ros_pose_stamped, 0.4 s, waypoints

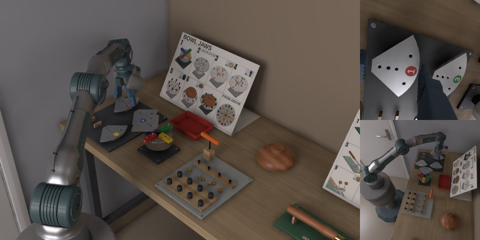R 735 -119 36, -14 -17 -98, -66 -72 22, 90. Base. Camera -977 -443 1202, 81 6 -59, 6 -100 -1
pose: {position: {x: 0.7353, y: -0.1188, z: 0.0362}, orientation: {x: 0.926, y: -0.361, z: -0.037, w: 0.104}}
gripper: {position: 0.0900}
base: {forward: 0.0000, left: 0.0000, turn_left: 0.000}

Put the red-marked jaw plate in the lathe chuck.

pose: {position: {x: 0.7350, y: -0.1189, z: 0.0296}, orientation: {x: 0.926, y: -0.361, z: -0.035, w: 0.104}}
base: {forward: 0.0002, left: 0.0000, turn_left: 0.000}
